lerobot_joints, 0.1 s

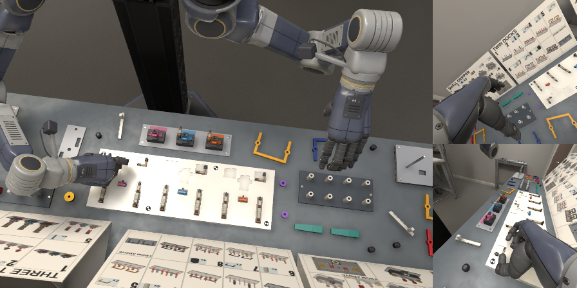R joints 34 46 -72 88 89 -91 -33, 339 -22 48, -48 0 -88, 0 100 0, 19, tips 17 23 107, 17 70 108, 6 44 74, -10 41 66, -21 39 60. L joints 93 65 -29 106 77 -115 -9, 309 480 281, 0 0 -100, -100 0 0, 96, tips 15 12 123, 21 -106 124, 4 -106 125, -13 -107 122, -28 -104 102. Torso joints 595. Base. Camera 628 273 1006, -36 -2 -93, -12 99 2
{"right_j1.pos": 33.7, "right_j2.pos": 45.6, "right_j3.pos": -72.3, "right_j4.pos": 88.0, "right_j5.pos": 88.6, "right_j6.pos": -91.1, "right_j7.pos": -33.0, "right_grip.pos": 20, "right_thumb_x.pos": 16.8, "right_thumb_y.pos": 23.1, "right_thumb_z.pos": 107.0, "right_index_x.pos": 16.8, "right_index_y.pos": 70.3, "right_index_z.pos": 107.6, "right_middle_x.pos": 6.2, "right_middle_y.pos": 43.7, "right_middle_z.pos": 74.3, "right_ring_x.pos": -10.3, "right_ring_y.pos": 40.6, "right_ring_z.pos": 66.2, "right_little_x.pos": -21.2, "right_little_y.pos": 39.3, "right_little_z.pos": 59.5, "left_j1.pos": 92.7, "left_j2.pos": 64.7, "left_j3.pos": -28.8, "left_j4.pos": 105.8, "left_j5.pos": 76.8, "left_j6.pos": -115.2, "left_j7.pos": -8.5, "left_grip.pos": 100, "left_thumb_x.pos": 15.0, "left_thumb_y.pos": 12.0, "left_thumb_z.pos": 123.1, "left_index_x.pos": 21.1, "left_index_y.pos": -105.6, "left_index_z.pos": 124.2, "left_middle_x.pos": 4.0, "left_middle_y.pos": -106.2, "left_middle_z.pos": 125.3, "left_ring_x.pos": -12.6, "left_ring_y.pos": -106.9, "left_ring_z.pos": 121.5, "left_little_x.pos": -28.1, "left_little_y.pos": -104.4, "left_little_z.pos": 102.2, "t1.pos": 594.8, "forward.pos": 0.0, "left.pos": 0.0, "turn_left.pos": 0.0}

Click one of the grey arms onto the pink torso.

{"right_j1.pos": 34.1, "right_j2.pos": 44.5, "right_j3.pos": -73.1, "right_j4.pos": 87.1, "right_j5.pos": 87.6, "right_j6.pos": -90.6, "right_j7.pos": -34.5, "right_grip.pos": 19, "right_thumb_x.pos": 16.8, "right_thumb_y.pos": 23.5, "right_thumb_z.pos": 107.0, "right_index_x.pos": 16.8, "right_index_y.pos": 70.4, "right_index_z.pos": 107.5, "right_middle_x.pos": 6.2, "right_middle_y.pos": 43.8, "right_middle_z.pos": 74.1, "right_ring_x.pos": -10.3, "right_ring_y.pos": 40.6, "right_ring_z.pos": 65.9, "right_little_x.pos": -20.9, "right_little_y.pos": 39.4, "right_little_z.pos": 59.5, "left_j1.pos": 92.7, "left_j2.pos": 64.7, "left_j3.pos": -28.8, "left_j4.pos": 105.8, "left_j5.pos": 76.8, "left_j6.pos": -115.2, "left_j7.pos": -8.5, "left_grip.pos": 100, "left_thumb_x.pos": 15.0, "left_thumb_y.pos": 12.0, "left_thumb_z.pos": 123.1, "left_index_x.pos": 21.1, "left_index_y.pos": -105.6, "left_index_z.pos": 124.2, "left_middle_x.pos": 4.0, "left_middle_y.pos": -106.2, "left_middle_z.pos": 125.3, "left_ring_x.pos": -12.5, "left_ring_y.pos": -106.9, "left_ring_z.pos": 121.5, "left_little_x.pos": -28.1, "left_little_y.pos": -104.4, "left_little_z.pos": 102.2, "t1.pos": 594.8, "forward.pos": -0.2, "left.pos": 0.0, "turn_left.pos": 0.0}
